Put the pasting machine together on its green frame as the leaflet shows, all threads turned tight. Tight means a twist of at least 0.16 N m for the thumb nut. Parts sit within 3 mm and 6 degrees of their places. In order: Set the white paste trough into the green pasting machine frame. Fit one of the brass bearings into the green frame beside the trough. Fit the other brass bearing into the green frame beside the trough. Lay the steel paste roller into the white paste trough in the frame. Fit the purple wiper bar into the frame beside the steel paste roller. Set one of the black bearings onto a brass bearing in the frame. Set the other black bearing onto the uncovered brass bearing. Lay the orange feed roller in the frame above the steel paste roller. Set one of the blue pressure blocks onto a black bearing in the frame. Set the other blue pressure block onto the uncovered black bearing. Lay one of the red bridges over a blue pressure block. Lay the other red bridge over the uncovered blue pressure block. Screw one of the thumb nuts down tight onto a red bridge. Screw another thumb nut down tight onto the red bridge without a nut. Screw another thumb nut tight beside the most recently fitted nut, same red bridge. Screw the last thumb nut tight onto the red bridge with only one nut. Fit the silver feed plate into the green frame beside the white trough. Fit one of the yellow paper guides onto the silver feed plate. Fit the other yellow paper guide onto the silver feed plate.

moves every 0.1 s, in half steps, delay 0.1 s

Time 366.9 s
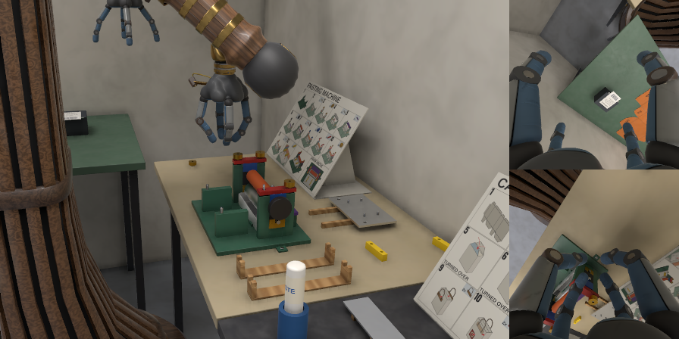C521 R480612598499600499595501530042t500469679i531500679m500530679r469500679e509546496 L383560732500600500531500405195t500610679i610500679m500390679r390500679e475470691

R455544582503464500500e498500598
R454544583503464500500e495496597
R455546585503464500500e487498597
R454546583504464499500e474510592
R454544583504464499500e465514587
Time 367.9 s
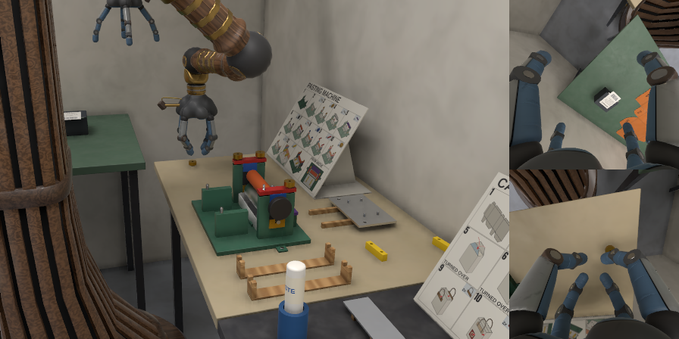C521 R456637646500600498555501584042t500469679i531500679m500531679r469500679e498547551 L383560732500600500531500405195t500610679i610500679m500390679r390500679e476470691

R482534534503484500500
R493522514
hold
R502500496503500500500
R500498497
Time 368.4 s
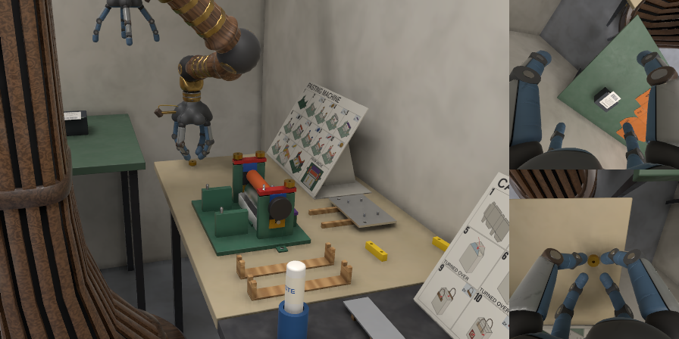C521 R452644654500600499546500589042t500469679i531500679m500531679r469500679e492546562 L383559732500600500531500405195t500610679i610500679m500390679r390500679e476470690

R499500498
R497512497
R498528494t500502500i498500500m500497500r503500500
R499532493t500505500i495500500m500494500r506500500
R500526494503498500500t500505500
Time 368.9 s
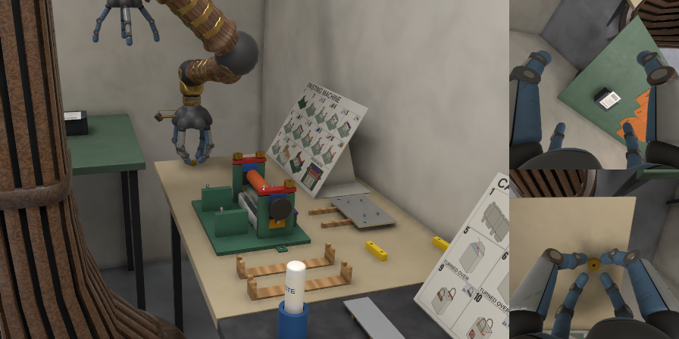C521 R452648653500600500545500589040t500470679i530500679m500529679r470500679e491548561 L383560732500600500531500405195t500610679i610500679m500390679r390500679e476470691

R499514496t500505500i495500500m500494499r507500499
Rt500505500i495500500m500494499r506500499
Rt500505500i495500500m500495500r506500500
R499502498t500505500i495500500m500495500r505500500
Rt500501500i499500500m501500500r502500500
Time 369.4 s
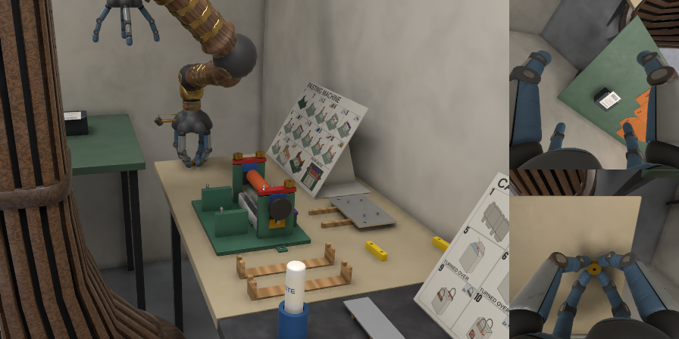C521 R452650653500600501545500589024t500478679i523500679m500522679r479500679e490549560 L383559732500600500531500405195t500610679i610500679m500390679r390500679e476470690

Rt500503498i495500497m500495497r505500497
Rt500506496i490501495m500490495r509500495
Rt500509495i487501493m500487493r512500493
R500490497m501488494r511500494
R500474497e511486504
R505462482500494500500i488500494
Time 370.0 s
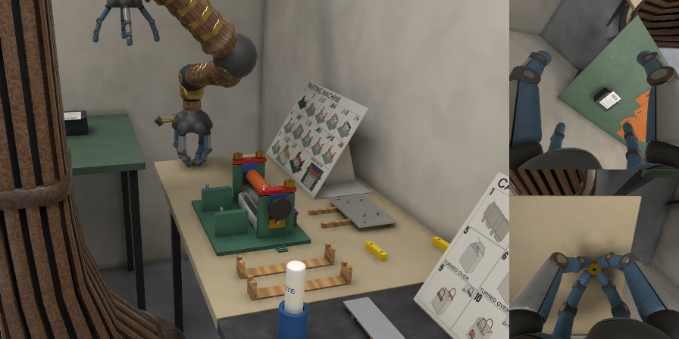C521 R452650653500600501545500589022t500479678i522500679m499520679r481500678e490549560 L383560732500600500531500405195t500610679i610500679m500390679r390500679e476470690

R514460461500486500500
R527458439500478500500
R535454421500470500500e561476439
R537452414500466500500e564468436
R537454412497464500500e561464436
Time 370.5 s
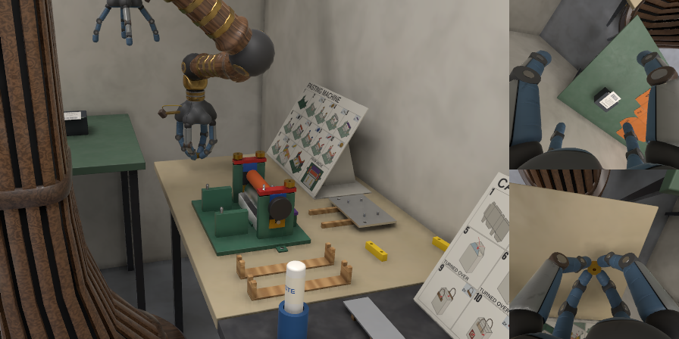C521 R457639641500600502529498596022t500479678i522500679m499520679r481500678e502545548 L383560732500600500531500405195t500610679i610500679m500390679r390500679e476469691

R537454412497466500500e557460434
R538454413497466500500e554454434
R538452413497466500500e551450434
R537452412497466500500e548446431
R537454412497464500500e546440431
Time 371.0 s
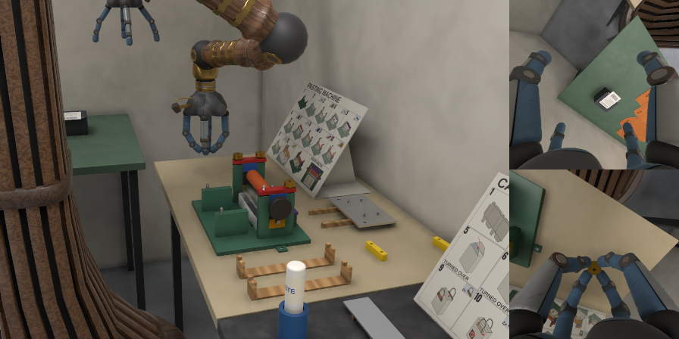C521 R468626617500600502496498600022t500479678i522500679m499520679r481500678e518533527 L383560732500600500531500405195t500610679i610500679m500390679r390500679e475470691

R538454413497464500500e541436432
R538454413497466500500e537432427
R538454413497466500500e533428426
R537456412497466500500e528426422
R537460412498464501500e521424421
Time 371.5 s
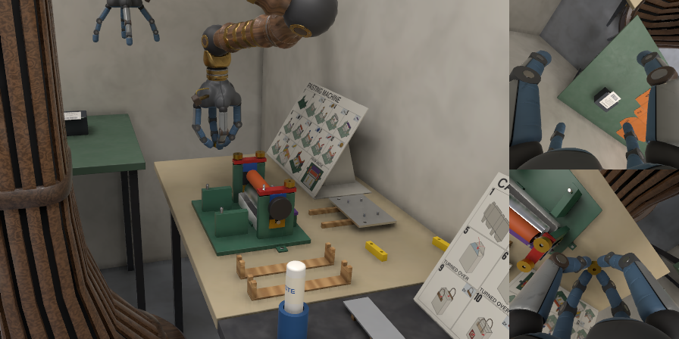C521 R478614593500600502464499593022t500479678i522500679m499520679r481500678e529515505 L383560732500600500531500405195t500610679i610500679m500390679r390500679e475470691

R538470410498464501500e514424422
R538480410497466500500
R538490410499466498500
R538496410500464500500
R538498410498464501500
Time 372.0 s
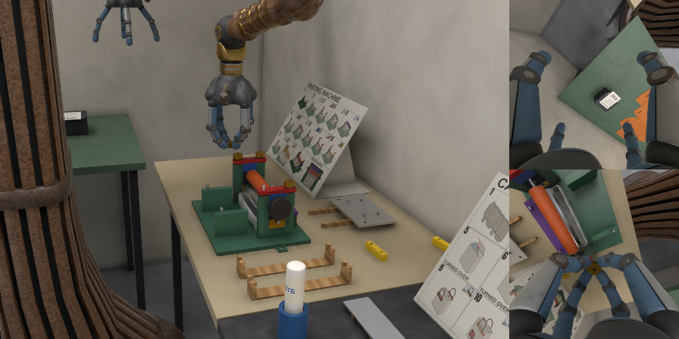C521 R489607568500600501434499575022t500479678i522500679m499520679r481500678e531496482 L383560732500600500531500405195t500610679i610500679m500390679r390500679e475470691

R538498410497466500500m502488494r510501495e490426437
R538498410499466498500e485426441
R537500412500464500500e481428442
R537500412500464500500e473442436
R538498410499466498500e457472415
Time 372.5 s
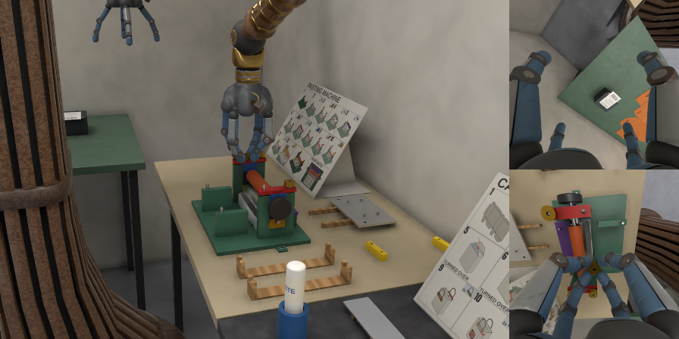C521 R499607544500600501412499548022t500479678i522500679m500520679r481500678e527476462 L383559732500600500531500405195t500610679i610500679m500390679r390500679e475470691

R535502416499468498500e445502402
R532508424500472500500e446514414
R520520447500480500500e465518451
R509530474499490498500e490520485
R503522492499496498500e500518500
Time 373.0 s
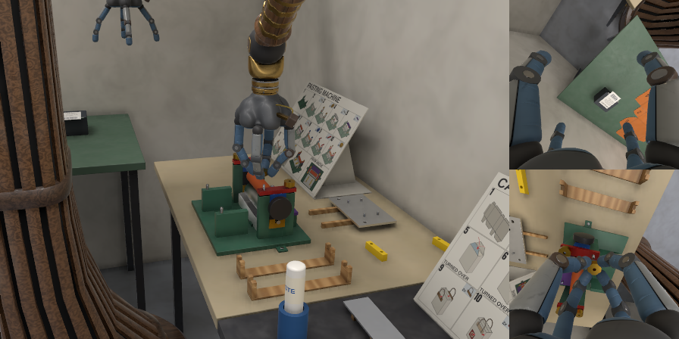C521 R508609523500600501403499522022t500479678i522500679m500520679r481500678e513475440 L383559731500600500531500405195t500610679i610500679m500390679r390500679e475470691

hold
hold
hold
hold
hold
